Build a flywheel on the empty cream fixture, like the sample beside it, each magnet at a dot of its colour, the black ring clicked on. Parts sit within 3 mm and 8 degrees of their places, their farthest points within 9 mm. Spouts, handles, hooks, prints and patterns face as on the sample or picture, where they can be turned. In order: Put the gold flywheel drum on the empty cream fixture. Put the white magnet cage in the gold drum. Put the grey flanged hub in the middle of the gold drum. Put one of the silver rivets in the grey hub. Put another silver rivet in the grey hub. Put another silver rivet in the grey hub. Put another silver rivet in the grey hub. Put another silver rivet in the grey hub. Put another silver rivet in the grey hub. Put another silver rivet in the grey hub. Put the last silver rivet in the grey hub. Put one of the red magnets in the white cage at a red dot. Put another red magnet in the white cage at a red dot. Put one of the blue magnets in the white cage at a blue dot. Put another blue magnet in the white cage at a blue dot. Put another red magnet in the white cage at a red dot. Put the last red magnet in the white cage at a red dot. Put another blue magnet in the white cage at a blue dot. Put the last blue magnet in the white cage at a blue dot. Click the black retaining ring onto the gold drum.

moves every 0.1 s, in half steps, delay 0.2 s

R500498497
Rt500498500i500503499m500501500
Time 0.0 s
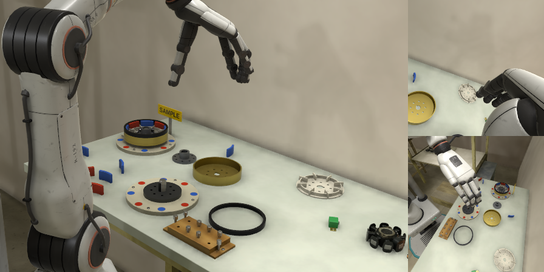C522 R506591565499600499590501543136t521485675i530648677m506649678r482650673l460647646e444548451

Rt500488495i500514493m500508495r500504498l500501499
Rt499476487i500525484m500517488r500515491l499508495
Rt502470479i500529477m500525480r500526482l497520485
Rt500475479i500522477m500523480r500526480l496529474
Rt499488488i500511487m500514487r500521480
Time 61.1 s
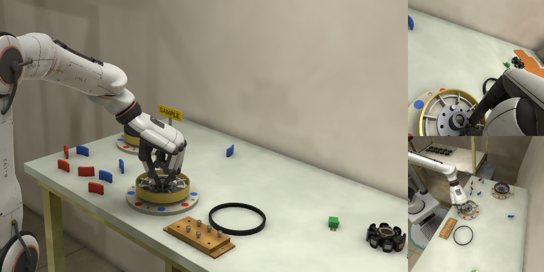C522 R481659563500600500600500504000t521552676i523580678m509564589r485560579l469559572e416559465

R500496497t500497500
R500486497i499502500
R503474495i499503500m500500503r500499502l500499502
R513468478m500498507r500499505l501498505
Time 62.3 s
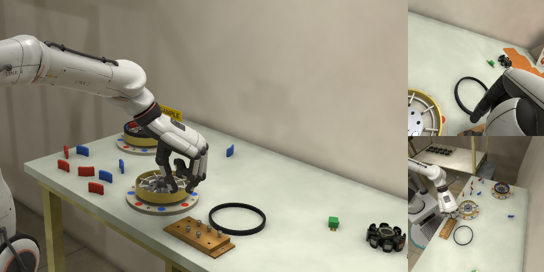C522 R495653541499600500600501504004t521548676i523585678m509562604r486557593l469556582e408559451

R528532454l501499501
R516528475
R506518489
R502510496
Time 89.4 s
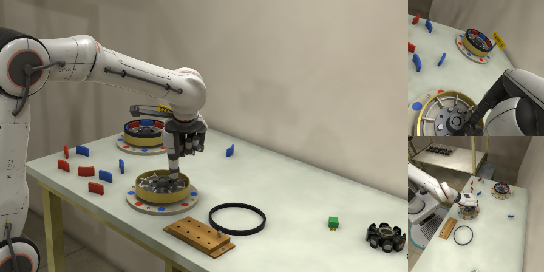C522 R488657571499600498497501600000t521553676i523580678m509565589r486561580l469560572e424560470

hold
R500498497
R500498497
R502502496501500504500
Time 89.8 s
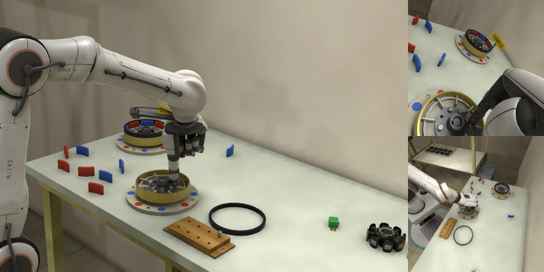C522 R488657571499600500497500600000t521553676i523580678m509565589r486561580l469560572e424560469

R500508494504500507500
R502508496504500507500
R499506499t502511496
R499504499
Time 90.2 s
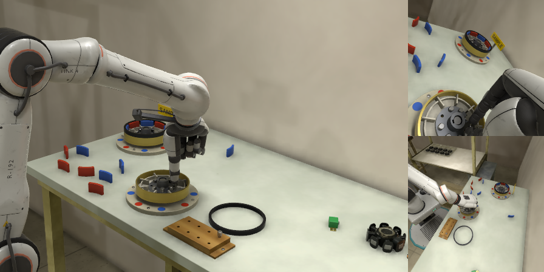C522 R488658571496600501497499600000t521553676i523580678m509565589r486561580l469560572e425560470

R499504499
R500502497
hold
R500498497
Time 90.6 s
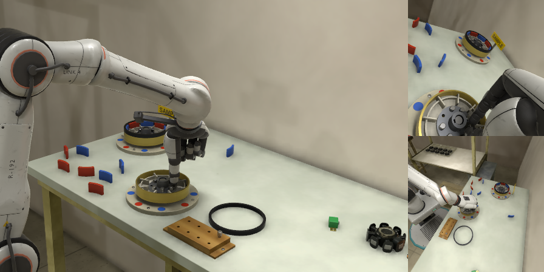C522 R488659571495600502497498600000t522553676i523580678m509565589r486561580l469560572e426560470

hold
hold
hold
hold
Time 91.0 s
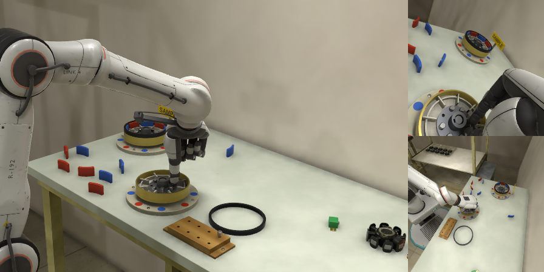C522 R488659571495600502497498600000t522553676i523580678m509565589r486561580l469560572e426560470

hold
Rt501506498i501494498
Rt500501500i500499500
Rt500499500i500501500
Rt500499500i500502500
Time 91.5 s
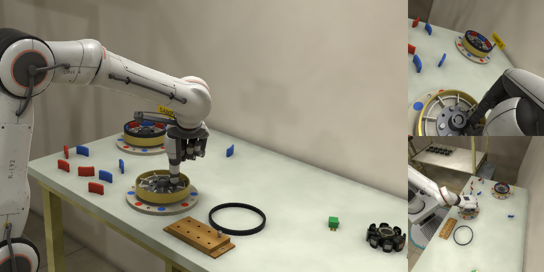C522 R488659571495600502497498600000t522553676i523580678m509565589r486561580l469560572e426560470

Rt500498500i500502500
R500496497
R500486497t500498500i499502500
R502474496i499502500m500500503r500499502l500499502
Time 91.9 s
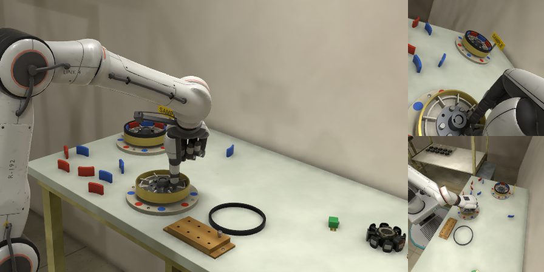C522 R488659571495600502497498600001t521551676i523582678m509565589r486561580l469560572e426560470

R510468481t500498500i499502500m500498509r500498506l501497507
R521472460499500499500m500499506r500498505l501498504
R535480437i500501500m499498509r500498509l501498507
R543490422499500499500m499499507l501499506
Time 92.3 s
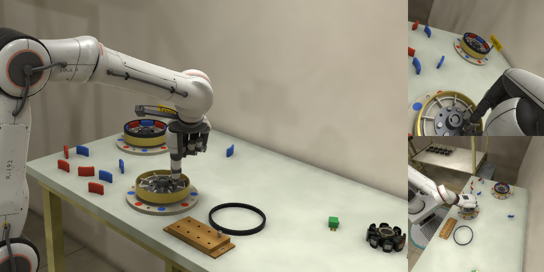C522 R489654568495600502497498600004t521549676i522585678m510563595r486559584l469557577e425560469

R548494415499500499500t500499501m499499507r500499507l501499506
R548498415r500500503
R548500415499500499500m500500502r500500502
R548502415497500497500
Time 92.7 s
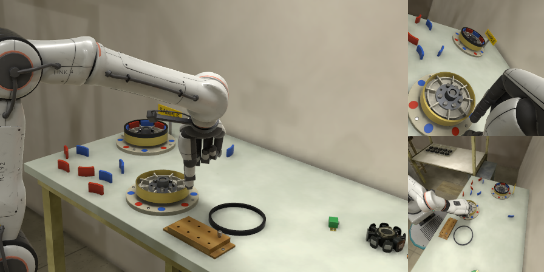C522 R499652552497600502497498600005t521547677i522586678m509561604r486557593l470556584e423559465

R546502416m500500501
R548504418
R548512418496500498500
R545522421
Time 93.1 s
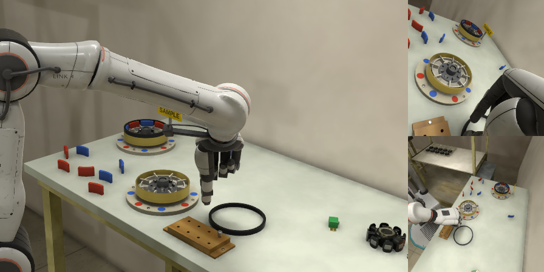C522 R509652534498600502497498600005t521547677i522586678m509561605r486557594l470556584e424559463

R534530438
R524532458
R513526478
R505518490
